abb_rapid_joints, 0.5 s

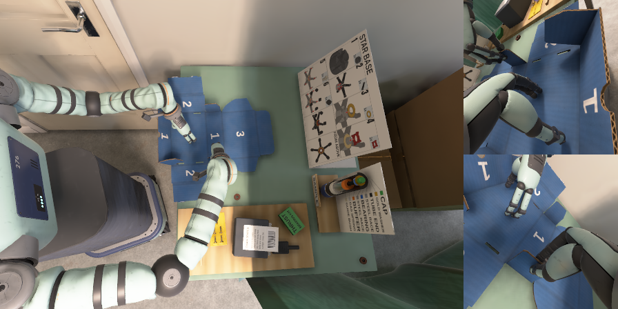R joints 77 35 -69 72 108 -59 -13, 572 -22 58, 0 -3 -100, 29 96 -3, 0, tips 11 32 104, 14 42 105, 3 43 104. L joints 32 15 -11 101 76 -113 7, 483 116 18, -5 10 -99, -49 86 11, 71, tips 12 2 105, 18 -81 105, 3 -82 104. Torso joints 224. Base. Camera 493 -245 930, 15 24 -96, 94 -33 7
T_ROB_R: MoveAbsJ [76.5,34.8,-69.0,71.6,108.3,-59.2,-12.8], vmax, fine, tool0;
T_ROB_R: g_MoveTo 0.0;
T_ROB_R: Set_thumb [10.6,31.8,104.0];
T_ROB_R: Set_index [14.3,41.7,104.9];
T_ROB_R: Set_middle [2.9,43.0,104.4];
T_ROB_L: MoveAbsJ [32.0,15.0,-11.4,101.3,75.9,-113.2,7.2], vmax, fine, tool0;
T_ROB_L: g_MoveTo 70.8;
T_ROB_L: Set_thumb [12.2,2.0,104.7];
T_ROB_L: Set_index [17.6,-81.2,104.7];
T_ROB_L: Set_middle [2.8,-81.5,104.2];
Set_torso [224.5];
Set_base [0.0,0.0,0.0];

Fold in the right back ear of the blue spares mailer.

T_ROB_R: MoveAbsJ [76.3,36.0,-69.9,75.0,105.9,-57.7,-8.6], vmax, fine, tool0;
T_ROB_R: Set_thumb [15.2,49.4,97.3];
T_ROB_R: Set_index [16.0,29.1,99.6];
T_ROB_R: Set_middle [3.6,38.6,102.7];
T_ROB_L: MoveAbsJ [31.6,15.8,-12.2,100.9,77.0,-114.8,6.9], vmax, fine, tool0;
T_ROB_L: g_MoveTo 71.0;
T_ROB_L: Set_thumb [12.3,1.9,104.8];
T_ROB_L: Set_index [18.0,-80.5,104.8];
T_ROB_L: Set_middle [3.0,-82.3,106.6];
Set_torso [223.6];
